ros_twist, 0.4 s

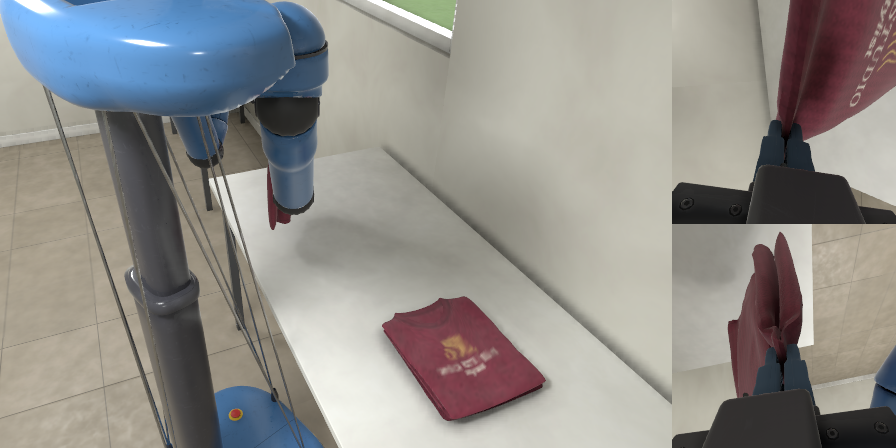R 379 221 398, 8 41 -91, -95 30 5, 7. L 519 394 394, 58 -46 -68, -50 45 -74, 7. Base. Camera -455 -917 1050, 56 60 -56, 74 -67 2

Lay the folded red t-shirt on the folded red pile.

right_twist: {linear: {x: -0.022, y: 0.018, z: -0.001}, angular: {x: 0.14, y: 0.14, z: 0.11}}
right_gripper: {position: 0.006}
left_twist: {linear: {x: 0.002, y: -0.003, z: 0.001}, angular: {x: 0.01, y: -0.04, z: -0.13}}
left_gripper: {position: 0.005}
cmd_vel: {linear: {x: 0.000, y: 0.000}, angular: {z: 0.000}}
